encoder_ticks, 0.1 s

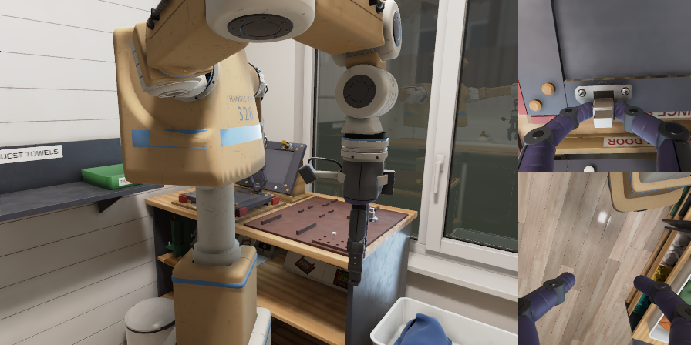R joints 103 54 -103 122 -84 5 77, 323 -330 1092, 0 0 -100, 17 99 0, 61, tips 0 -39 146, 0 38 147. L joints 44 101 -134 68 0 31 53, -31 723 935, 2 -3 -100, -87 50 -3, 15, tips 0 15 145, 0 -16 146. Torso joints 665. Base. Camera 272 -803 1310, -19 96 -19, 98 19 0
3224,2659,871,3432,1097,2107,2924,61,0,-39,146,0,38,147,2553,3197,522,2822,2050,2405,2647,15,0,15,145,0,-16,146,665,0,0,2048

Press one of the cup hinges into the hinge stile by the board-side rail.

3224,2659,871,3432,1097,2107,2925,61,0,-39,146,0,39,147,2572,3178,477,2804,2081,2407,2665,0,0,0,139,0,8,135,665,0,0,2048
